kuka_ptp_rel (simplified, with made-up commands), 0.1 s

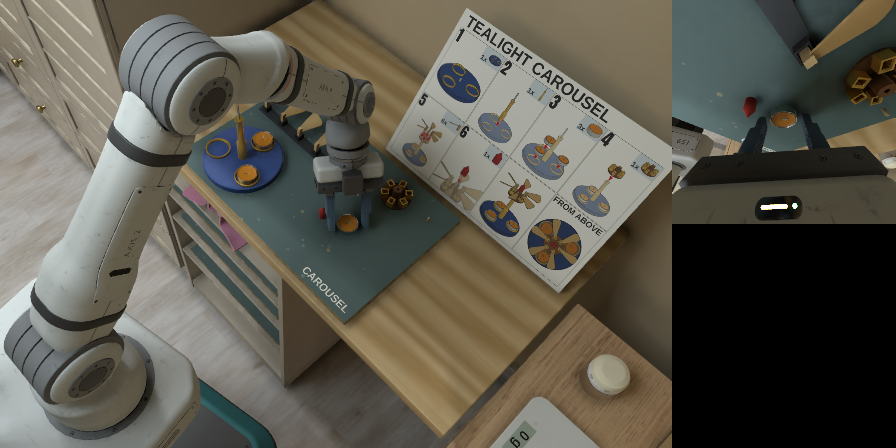R joints 9 33 104 -23 62 -39, 513 -154 34, -32 -30 -90, 70 -72 -1, 50. Torso joints 432. Camera 3 -403 938, 46 25 -85, 56 -83 7

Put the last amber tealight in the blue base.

GRIP(34.9)
